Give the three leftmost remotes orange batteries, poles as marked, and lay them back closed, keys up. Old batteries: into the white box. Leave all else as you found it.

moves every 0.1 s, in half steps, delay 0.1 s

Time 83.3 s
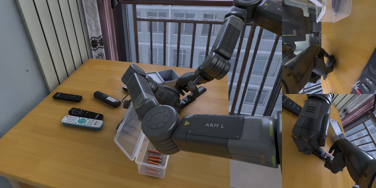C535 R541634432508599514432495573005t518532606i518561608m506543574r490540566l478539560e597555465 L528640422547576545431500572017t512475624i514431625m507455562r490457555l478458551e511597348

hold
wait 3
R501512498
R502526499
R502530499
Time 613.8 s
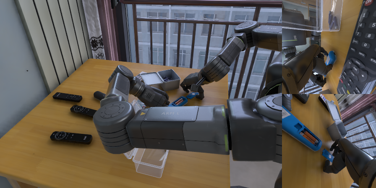C535 R551644448516597518434497575022t516521606i517573608m506543574r490540566l479539560e612589479 L517639418548576544432500573013t512466622i514422623m507455563r490457556l478458551e483588343

Rt501505500i501495500
hold
R502502499500500500500i500495500
Ri500496501
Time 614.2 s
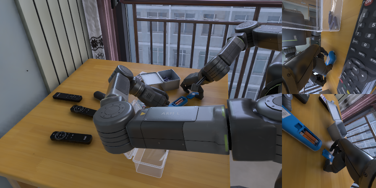C535 R551644448516597518434497575017t517524606i517569607m506543574r490540566l479539560e612589480 L517639418548576544432500573013t512466622i514422623m507455563r490457556l478458551e483588343

Rt500502501i500496501
Rt501503501i501496501
Rt501504500i501495500
Rt501504500i501495500
Rt501500499i500499499
Rt500503498i500497498m500500498r500500498l500500498
Ri500496498m500500497r500500497l501500497
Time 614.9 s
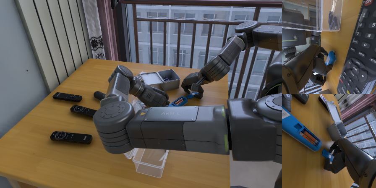C535 R551644448516597518434497575012t517527606i518564607m506543574r490540566l479539559e612589480 L517639418548576544432500573013t512466622i514422623m507455563r490457556l478458551e483588343

Rm500500497
Rm500500497r500500497l501501497
Rm500500497r500500497
hold
Rm500500497r500500497l500500498
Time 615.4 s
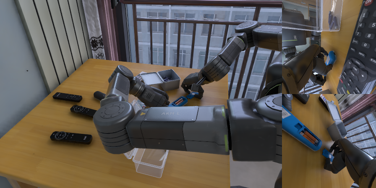C535 R551644448516597518434497575011t517528606i518565607m506543569r490540561l479540555e612589480 L517639418548576544432500573013t512466622i514422623m507455563r490457556l478458551e483588343

hold
R502496499m500500497r500501498l500501498
R502488499
R500468500m500501498
R500446500t500500499i500496499m500501500r499501500e494460507
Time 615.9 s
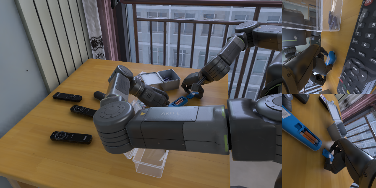C535 R551643448516597518434497575011t517528606i517565608m506543566r490541558l479541553e612589480 L517639418548576544432501573013t512466622i514422623m507455563r490457556l478458551e483588343

R489448489i501496499m500500501r500501501l500499501e471446500
R466472466m500500502l500499502e437448487
R448494448500498500500m500500502r500500501e412456472
R441502444e411460463
